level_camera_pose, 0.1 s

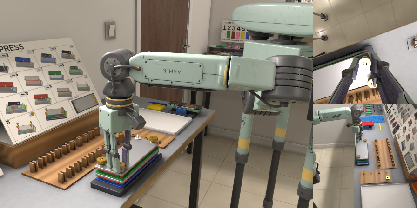R -81 371 669, 0 100 0, -73 0 -69, 25. Base. Camera 1306, 1 31 95, 100 -3 0
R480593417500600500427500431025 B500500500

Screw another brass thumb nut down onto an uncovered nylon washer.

R480593417500600500403500477011
